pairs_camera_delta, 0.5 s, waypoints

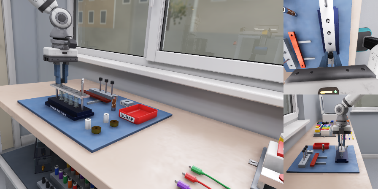R -311 -55 721, -10 96 26, -62 15 -77, 17. Base. Camera 284, 10 -96 -26

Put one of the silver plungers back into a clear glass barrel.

position x=-1 y=+1 z=+0 rotation rx=-0.2 ry=-0.1 rz=-0.8 grip=+17 | base forward=+0 left=+0 turn_left=+0.0
